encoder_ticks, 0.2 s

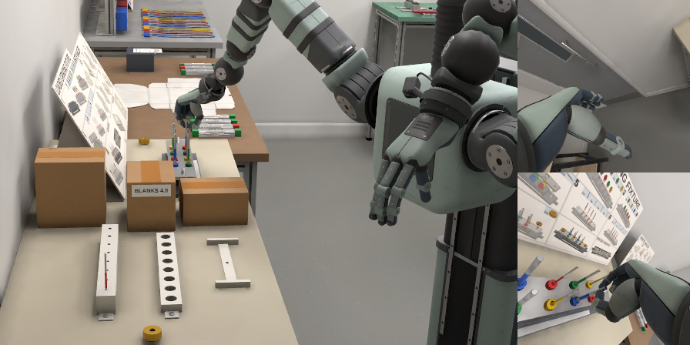R joints 147 30 -74 111 -23 15 6, 246 -680 116, 4 -12 -99, 38 -92 13, 0, tips 14 29 90, 16 44 92, 6 36 59, -8 34 52. L joints 166 55 44 98 80 -13 -43, 470 381 330, 0 0 -100, -97 -23 0, 81, tips 13 10 103, 18 -89 104, 3 -89 105, -11 -90 102. Torso joints 727. Base. Camera 1155 1148 718, -49 -80 -33, -86 51 4
3726,2389,1202,3308,1790,2221,2115,0,14,29,90,16,44,92,6,36,59,-8,34,52,3933,2669,2549,3167,2956,1895,1555,81,13,10,103,18,-89,104,3,-89,105,-11,-90,102,727,0,0,2048

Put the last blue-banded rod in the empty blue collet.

3721,2397,1207,3307,1792,2228,2114,0,15,32,89,16,42,91,6,36,60,-8,34,53,3933,2669,2549,3167,2956,1895,1555,81,13,10,103,18,-89,104,3,-89,105,-11,-90,102,727,0,0,2048
